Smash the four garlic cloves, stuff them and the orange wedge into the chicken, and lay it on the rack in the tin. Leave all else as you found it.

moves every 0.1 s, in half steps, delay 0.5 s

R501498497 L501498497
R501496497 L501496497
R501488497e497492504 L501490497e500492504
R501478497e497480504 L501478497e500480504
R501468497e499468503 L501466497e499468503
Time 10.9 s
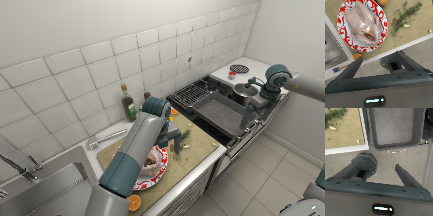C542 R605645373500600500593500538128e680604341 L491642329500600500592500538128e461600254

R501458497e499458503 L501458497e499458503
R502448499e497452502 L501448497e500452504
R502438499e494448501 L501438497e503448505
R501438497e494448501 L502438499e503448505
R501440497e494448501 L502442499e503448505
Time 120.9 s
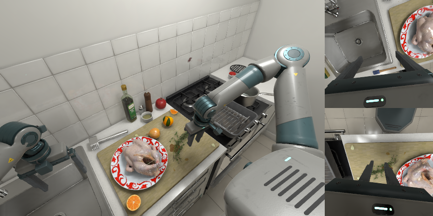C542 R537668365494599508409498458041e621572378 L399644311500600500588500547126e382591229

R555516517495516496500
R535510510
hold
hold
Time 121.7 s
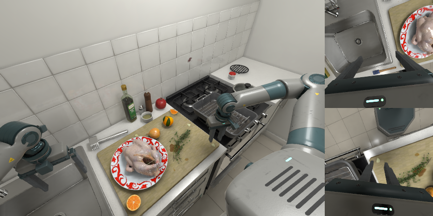C542 R565677374500600500401500484041e649595373 L400644311500600500588500547126e382592229

hold
hold
hold
R499518498500494500496
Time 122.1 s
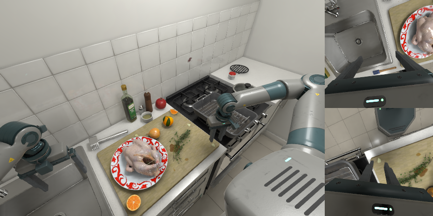C542 R565677374500600500401500484041e649595373 L400644311500600500588500547126e382592230

R497538499500488500500
R498552501500486500500
R498552501501488502496
R500548500
R501542497501496502496e499534510
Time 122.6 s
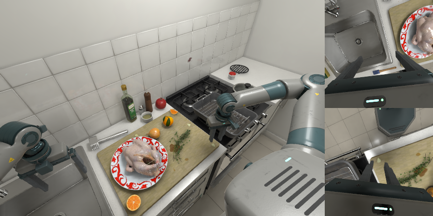C542 R565678374500600500401500483041e649595374 L400644311500600500588500547126e382592230

R502528499e499528507
R502514499500500500500e498518505
hold
hold
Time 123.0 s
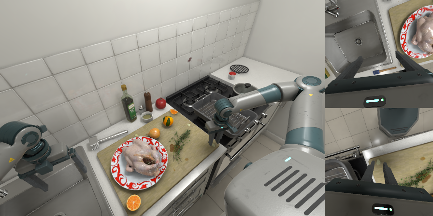C542 R565687374500600500403500476033e647599376 L400644312500600500588500547126e382592230

hold
R501500497500500500496
hold
R501500497500500500496
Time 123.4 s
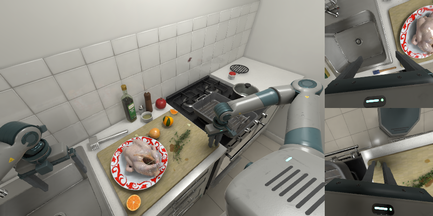C542 R565691374500600500403500475028e647603377 L400644311500600500588500547126e382591229

hold
R502500499500500500496
hold
R502500499500500500496
hold
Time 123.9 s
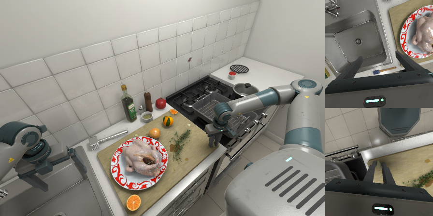C542 R565691374500600500403500475020e647603377 L400644311500600500588500547126e382592230

R501500497500500500496
hold
hold
R494474497501498502500
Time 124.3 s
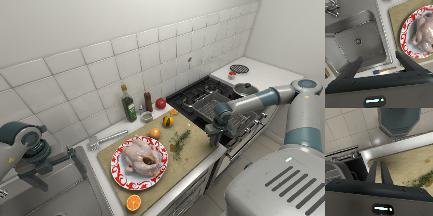C542 R565691374500600500403500475014e647603377 L400644311500600500588500547126e382592230

R483450494501496502500
R454436482504488503500
R424438471506480503500e422446529
R399442462509474504500e393438539
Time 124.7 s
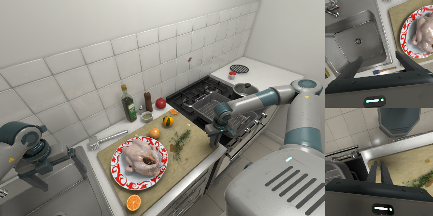C542 R565691374500600500403500475014e647603377 L400644311500600500588500547126e382591230

R386444460510470506500e380434535
R384444457510470506500e377438530
R384444457509470509500e377440518
R384444457509470509500e378444511
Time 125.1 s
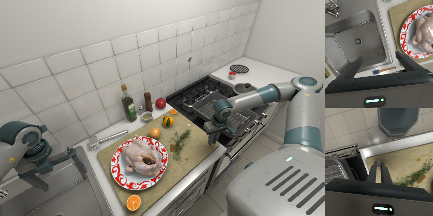C542 R557682372498600502405499469014e641597379 L400644311500600500588500547126e382592229

R383444455509468509500e378446504
R382446456511468508500e380452498
R382450456509468509500e383458492
R379462455509470509500
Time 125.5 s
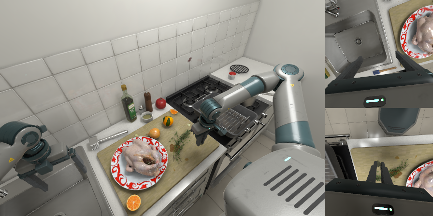C542 R536672365495600508412499452014e619585385 L399644311500600500588500547126e382591230

R376474454508468510500
R374486454508468510500
R375494455507468512500e387500485
R380498457507472512500e394502481
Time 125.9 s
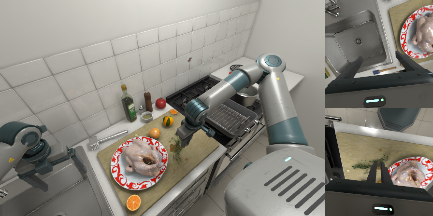C542 R515662358489598513423500436014e597575385 L399644311500600500588500547126e382592229

R391502460507474512500e405508482
R412516469505478509500e422520488
R435534477504484507500
R464550488503490505500
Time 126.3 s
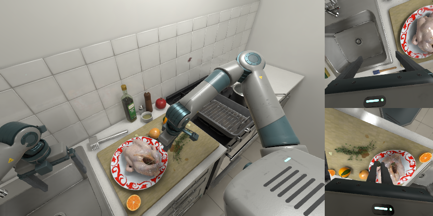C542 R492659350481597515438500422014e574572382 L399644311500600500588500547126e382591229

R487554493
R501538497
hold
hold
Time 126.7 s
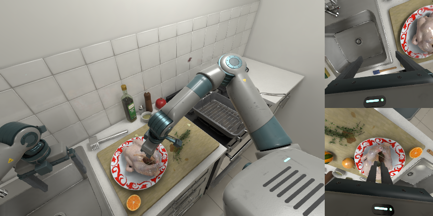C542 R474662344475596515449500414014e559574379 L399644311500600500588500547126e382591229

hold
R503500501
hold
R504502503
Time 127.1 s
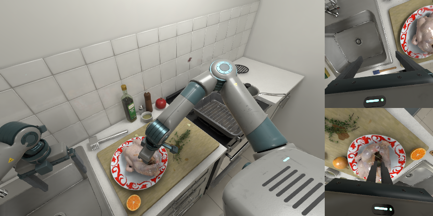C542 R472669343473595515451500413014e555579380 L399644311500600500588500547126e382591230

R505504504499498498500
R506504503
R506504503499498498510
R505502502500500500509
R505502504
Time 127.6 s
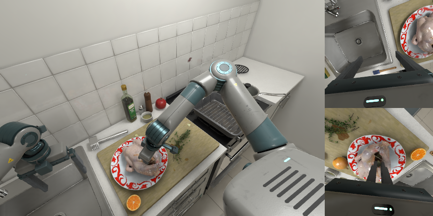C542 R472669343473595515451500413014e555579380 L399644311500600500588500547126e382591229

hold
R504502503
hold
R503498501
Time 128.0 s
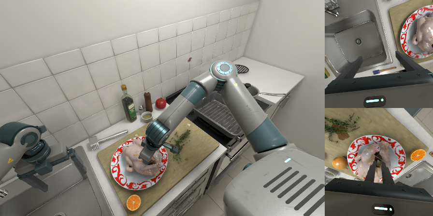C542 R472669343473595515452500412023e556579381 L399644311500600500588500547126e382591230

R503476501
R507454505500500500504
R523442521499504498500
R543448545495508496507e562478509
R563466568494512494500
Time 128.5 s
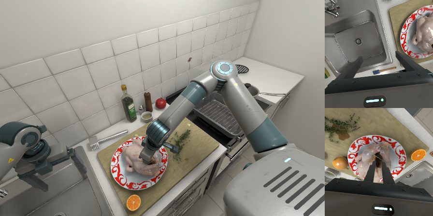C542 R472669343473595515452500412023e556579381 L399644311500600500588500547126e382591230

R577482585493516492504
R585496592494518490500
R584502593494518490504
R584506593494516490500e588520518
